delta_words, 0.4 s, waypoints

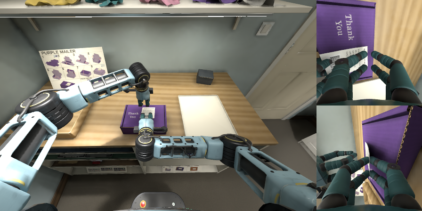R -58 490 343, -6 47 88, 0 88 -47, 0, tips 18 -5 130, 19 5 130, -19 6 130, -19 -5 131. L -74 470 439, 0 97 23, 1 -23 97, 7, tips 19 11 131, 19 -12 131, -19 -12 131, -19 12 131. Base. Head 0 49. Camera 610, 0 75 66, 100 0 0

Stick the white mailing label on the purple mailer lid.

R down 12 near 5 open 1t500513493i500480488m500479487r500522486 L right 14 down 35 away 3 tipaway 1 open 1t500500500i500499500m500500500r500500500 B500500500 E500499
